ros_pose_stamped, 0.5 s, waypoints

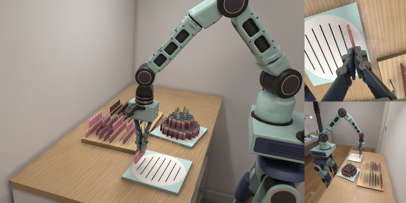R 480 179 93, 1 0 -100, 100 -9 1, 1. Base. Camera 206 1111 669, 23 -90 -37, -96 -28 6
pose: {position: {x: 0.4804, y: 0.1793, z: 0.0927}, orientation: {x: 0.737, y: 0.676, z: 0.003, w: 0.002}}
gripper: {position: 0.0012}
base: {forward: 0.0000, left: 0.0000, turn_left: 0.000}

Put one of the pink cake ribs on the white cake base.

pose: {position: {x: 0.4788, y: 0.1767, z: 0.0818}, orientation: {x: 0.737, y: 0.676, z: 0.000, w: 0.003}}
gripper: {position: 0.0000}
base: {forward: 0.0001, left: -0.0001, turn_left: 0.000}
